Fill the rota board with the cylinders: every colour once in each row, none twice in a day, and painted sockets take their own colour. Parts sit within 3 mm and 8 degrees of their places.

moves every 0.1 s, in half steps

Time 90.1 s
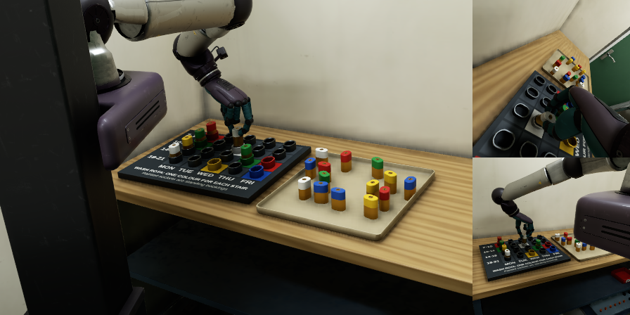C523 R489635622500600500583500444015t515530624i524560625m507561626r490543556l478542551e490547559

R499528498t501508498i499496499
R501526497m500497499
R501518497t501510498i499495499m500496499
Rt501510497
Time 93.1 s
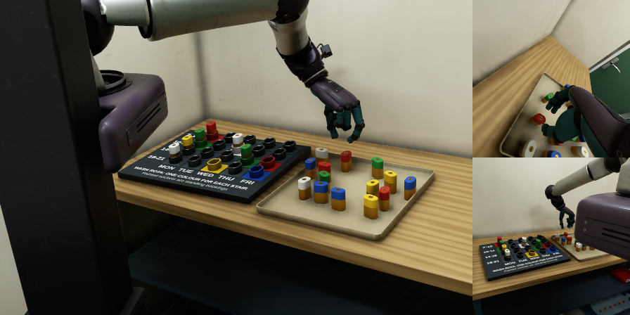C523 R551632589500600500580500440028t515525624i523568626m507568626r490541566l479539560e515539526

R507528493
R501520497500500500500
R499510498
hold
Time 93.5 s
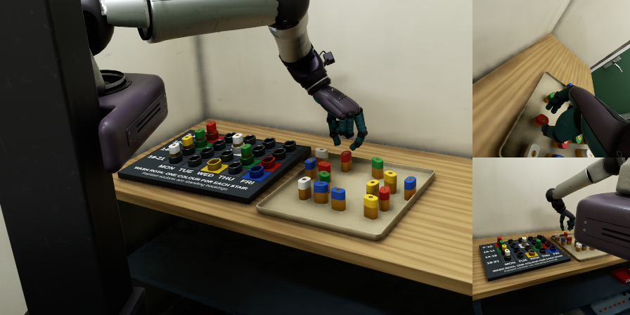C523 R551635588500600500580500439028t515525624i523568626m507568626r490541566l479539560e514541526

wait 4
R497498499
R496498500
hold
hold
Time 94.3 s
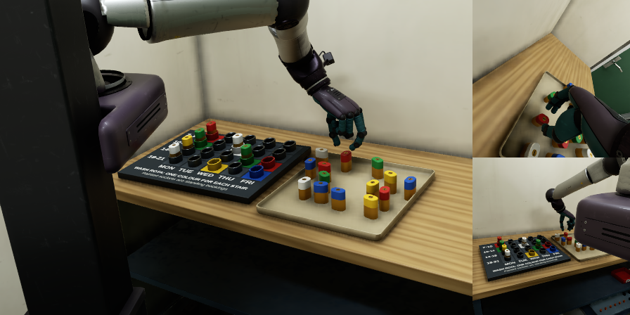C523 R551636588500600500580500439028t515525624i523568626m507568626r490541566l479539560e514542526

hold
R498510497e500514496
R498522497
R498530497
R497530499
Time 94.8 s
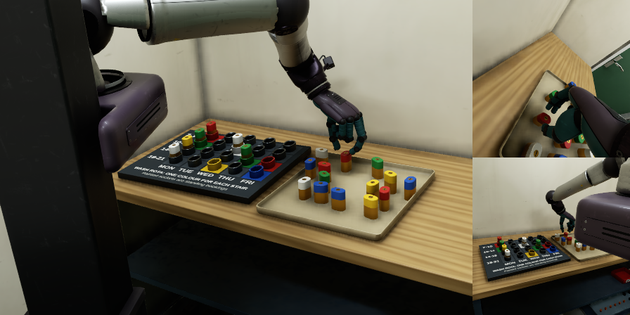C523 R551639588500600500580500439028t515525624i523568626m507568626r490541566l479539560e514544526

R497526499
R499520498
hold
hold
